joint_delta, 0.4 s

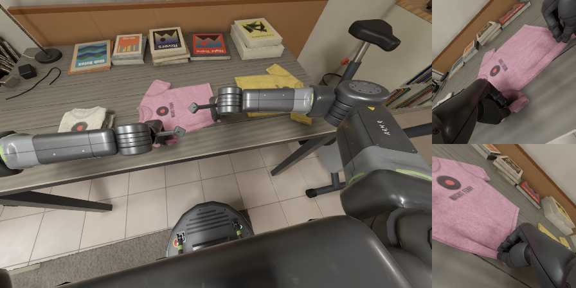R joints 86 37 -93 111 39 -75 81, 527 -108 756, -1 0 -100, 100 0 -1, 0, tips 15 38 125, 21 51 126, 5 49 125, -12 47 122, -28 49 110. L joints 88 41 -100 126 36 -82 93, 453 112 756, 0 0 -100, -100 -1 0, 0, tips 14 -39 125, 21 -52 126, 3 -49 125, -12 -47 122, -28 -49 110. Torso joints 180. Base. Head -12 52. Camera 146 -15 1248, 46 -13 -88, -20 -98 3

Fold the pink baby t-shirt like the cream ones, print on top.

R501502501504502497500500t505540479i498476488m500491495r500501500l500500500 L503502503502506499497500t506461479i497524489m502509495r500500500l500500500 B500500500
